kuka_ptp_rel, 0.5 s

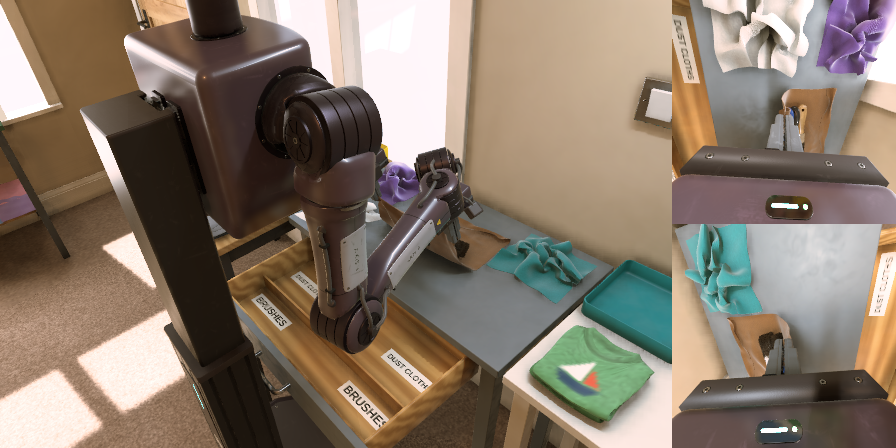R joints -9 4 -10 117 -39 -91 -40, 427 -135 934, 30 -1 -95, -95 0 -30, 2. L joints -9 10 -20 119 -21 -91 -47, 418 113 934, 30 0 -95, 95 0 30, 2. Torso joints 847. Base. Camera -245 -682 1613, 45 67 -59, 78 -61 -10

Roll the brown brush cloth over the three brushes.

R: PTP_REL {A1 -5.00, A2 6.78, A3 -3.93, A4 0.88, A5 1.21, A6 4.78, A7 5.47}
R: GRIP(3.4)
L: PTP_REL {A1 -4.98, A2 6.24, A3 -3.75, A4 1.02, A5 1.19, A6 4.53, A7 5.02}
L: GRIP(3.4)
